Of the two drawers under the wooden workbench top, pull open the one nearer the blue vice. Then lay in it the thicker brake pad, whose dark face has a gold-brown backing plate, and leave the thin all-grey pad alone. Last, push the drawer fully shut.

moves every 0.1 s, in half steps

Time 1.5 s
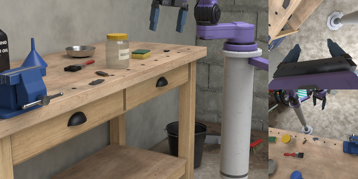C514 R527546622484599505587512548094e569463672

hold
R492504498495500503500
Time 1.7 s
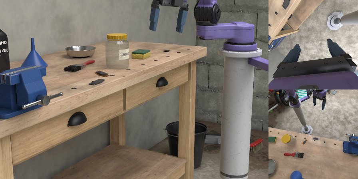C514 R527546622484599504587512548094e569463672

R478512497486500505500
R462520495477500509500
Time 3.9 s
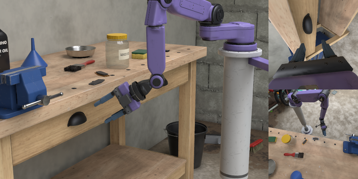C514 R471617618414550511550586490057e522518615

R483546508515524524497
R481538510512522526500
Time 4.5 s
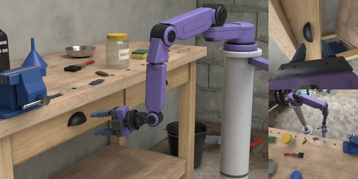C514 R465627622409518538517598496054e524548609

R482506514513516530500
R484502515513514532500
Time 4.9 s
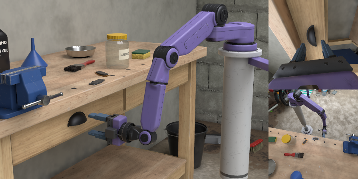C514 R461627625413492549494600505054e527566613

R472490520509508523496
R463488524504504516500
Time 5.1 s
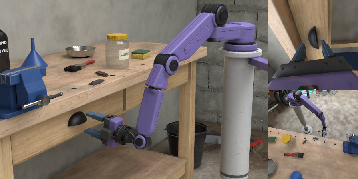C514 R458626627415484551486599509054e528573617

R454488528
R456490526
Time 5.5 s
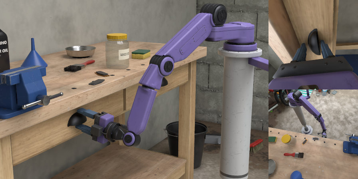C514 R450624632416483551485598509050e524575624

hold
hold
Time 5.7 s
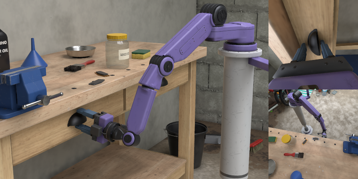C514 R450624632416483551485599509050e524575624

R496498501500500500460
R496498501500500500460
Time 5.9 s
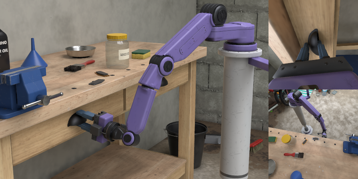C514 R450623632416482551485598509032e524575624

R498502501500500500468
hold
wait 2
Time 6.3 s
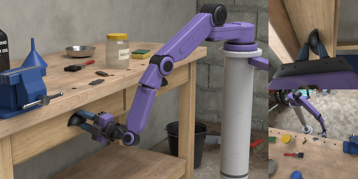C514 R450623632416482551485598509033e524575624

R510500494
R524496485
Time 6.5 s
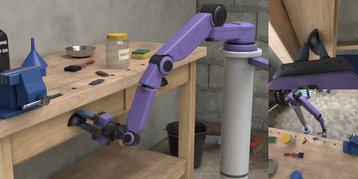C514 R450623632416483551485598509033e524574624

R547496470
R564496460
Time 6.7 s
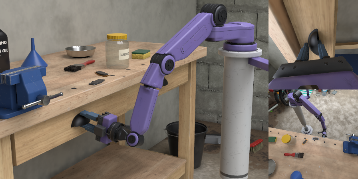C514 R455623629416483551485599509033e525573621

R573496455
R581496450
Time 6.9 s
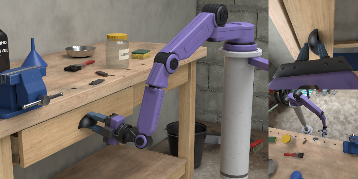C514 R462623625416483551486599509033e528571616

R583496449
R583496449
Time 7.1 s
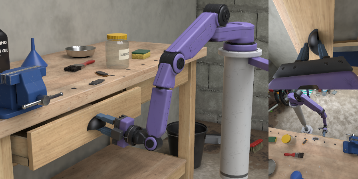C514 R468623621416483551486599509033e532570610

R583496449
R583496449
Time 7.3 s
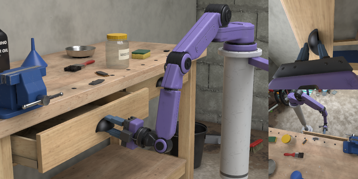C514 R478623616416483551486599509033e537569605

R583496449
R583496449
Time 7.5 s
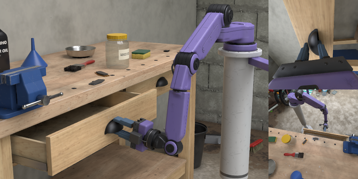C514 R484623612416483551486599509033e543569600

R584496447
R583496449
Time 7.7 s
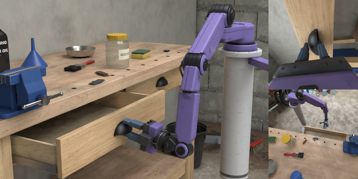C514 R492623607416483552486599509033e549569596

R576496451
R569496456e557502477
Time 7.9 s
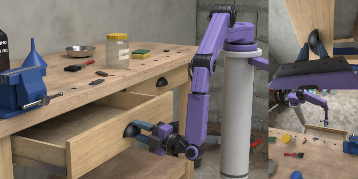C514 R499623603416483552486599509033e555569593

R557496463e547502485
R544496472
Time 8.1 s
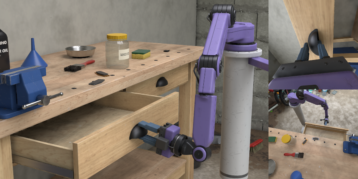C514 R505623599416483552486599509033e559569592

R528496480
hold
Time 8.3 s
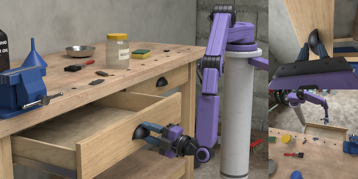C514 R507623598416483552486599509033e561570591

hold
R508496492500496500524
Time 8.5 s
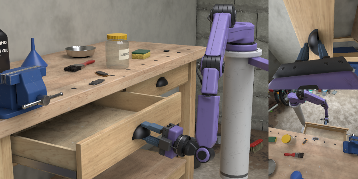C514 R507623598416483552486599509033e561570591

hold
hold
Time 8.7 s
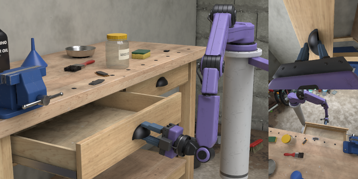C514 R507623598416483552486599509033e561569591

hold
hold
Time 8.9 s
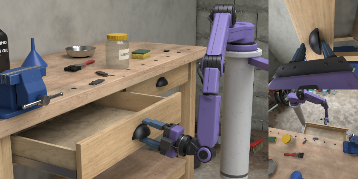C514 R508623597416483551485599509057e562569590

hold
R505500497500500500500
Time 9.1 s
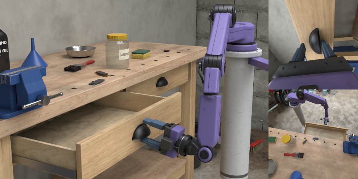C514 R508623597415483551485599509057e562569590

R517504490499502498500
R529506485493502494500
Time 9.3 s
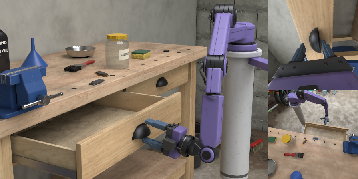C514 R511623596416485552487599508057e564569590

R526504488484504490500
R516500494475508483500
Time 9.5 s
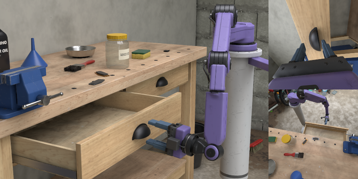C514 R513624595416490553490599503057e566566587

R511496497470510480500
R508492500469512482500
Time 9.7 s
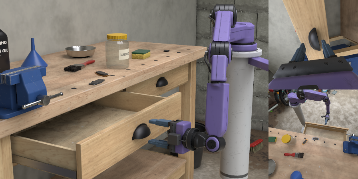C514 R514623594418505557499599489057e566558585

R508486502469514484500
R507480504469514484500
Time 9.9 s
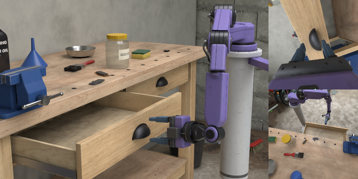C514 R515621595422517560504597477057e565550583

R509474506468516486500
R508468508468516488500
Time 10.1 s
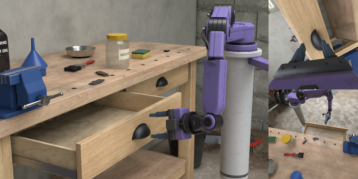C514 R516618595427529562508593465057e563541583

R505460512469518492500
R504456517468520494500
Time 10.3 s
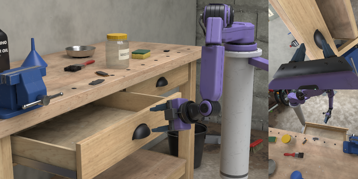C514 R516614597432538562507588454057e561531584

R500450523468520496500
R495446530469520498500
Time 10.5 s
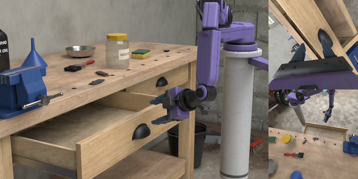C514 R517609599436545562506583445057e559521587

R488446538472522503500
R484448546472524505500
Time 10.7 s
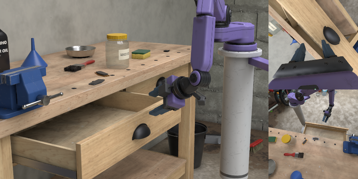C514 R515602604442553562498575434057e556511591

R476452556473526508500
R468456562477526511503
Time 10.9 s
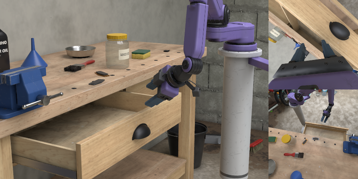C514 R512597611446558561489567427057e553503598

R460462570478526513500
R454468577480526515500
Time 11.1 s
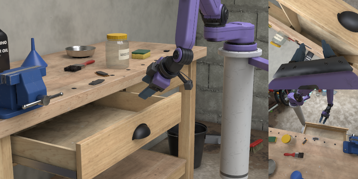C514 R507593619449561561478560423057e548497604

R448474582482528516500
R446480585481528518500e450476574
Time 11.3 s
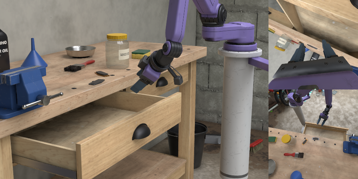C514 R503591625452562562469555422060e543493612

R443484589483528518500
R442484591483526518500
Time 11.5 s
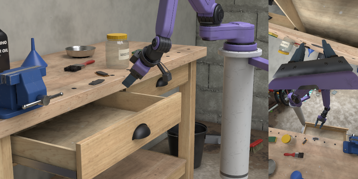C514 R495589638454563563455545423060e538491620

R445484589483526518500
R444484591485526519500
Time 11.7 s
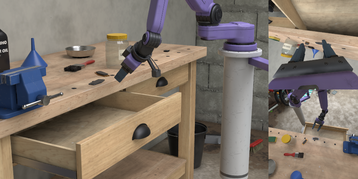C514 R489587648456564563444536425060e533489629

R446486592485526519500
R445486594482526520500
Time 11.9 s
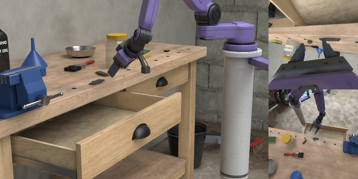C514 R483585658458565564434527429060e529487637

R448488592482526520500
R448488592484526521500
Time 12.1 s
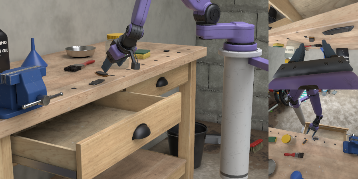C514 R477584668460566563426517435060e525486646

R451488587485524519500
R457490580485520517500
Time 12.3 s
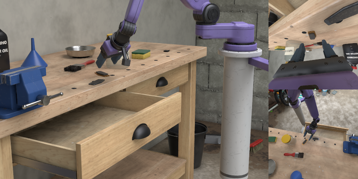C514 R472583678461567563419508441060e523485654

R468494560490514514500
R480496540493510511500
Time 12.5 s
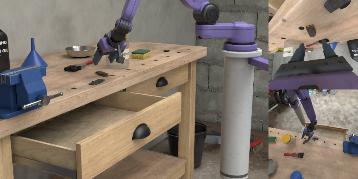C514 R469582683461567563417503445060e521485659

R489498518
hold
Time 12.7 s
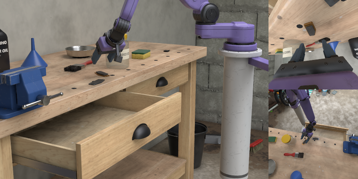C514 R468582685460567562416500446060e521485661

R500500500500500500500
hold
R500502500
R496516507
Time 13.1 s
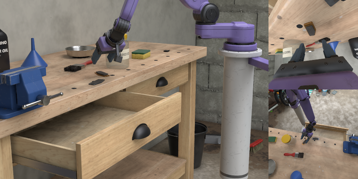C514 R468582685460567562416500446060e521485661

R490534514
R490542516
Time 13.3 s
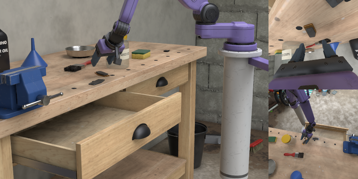C514 R467586687460567563416500446060e518487662

R491542512
R494534507
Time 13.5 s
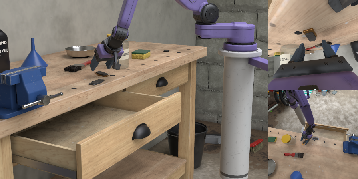C514 R466590688460567563416500446060e515491662

R497524503
R500512500
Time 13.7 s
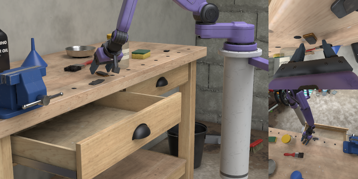C514 R465593689460567563416500446060e513493662

hold
hold
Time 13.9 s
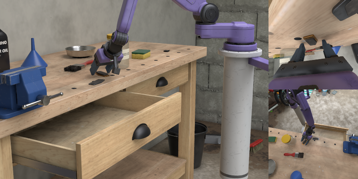C514 R465594689460567563416500446060e513493662

R500500500500498500460
R500500500500498500460
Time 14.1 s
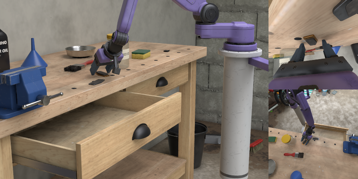C514 R465594689460567562416500446059e513493662

R500500500500500500460
R500500500500500500460
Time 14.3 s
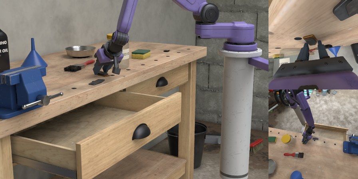C514 R465594689460567562416500446032e513493662

R500500500500500500490
R500500500500500500490
R500500500500500500490
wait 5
R499484496502494500500
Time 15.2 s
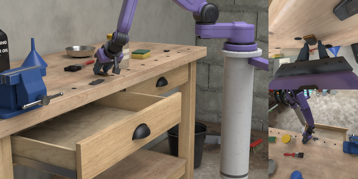C514 R465594689460567562416500446032e513493662

R499470489501488502500
R504470474501478502500
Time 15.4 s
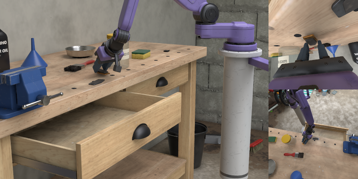C514 R465590688457567561419500442032e515491662

R509474457501468502500e534476496
R512480443501464502500
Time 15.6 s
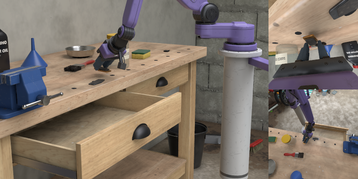C514 R466588683449566556426500433032e519488661

R516484436502462500500
R518490430502462500500
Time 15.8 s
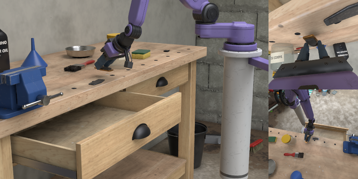C514 R468586676441565548437500423032e523485659

R518492428500464500500
R520496429500464500500
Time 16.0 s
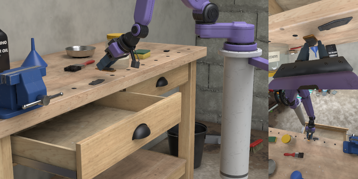C514 R470585668435565540448500415032e526484657

R522496427500462500500
R522498427500462502500
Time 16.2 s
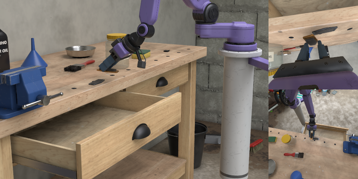C514 R473585660430565530461500408032e528483654

R523502425500464502500
R522506427500464500500
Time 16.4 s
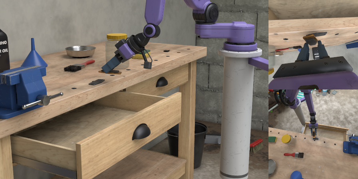C514 R475585652426564520474500403032e531483652

R520510429500462500500
R517516434500462500500
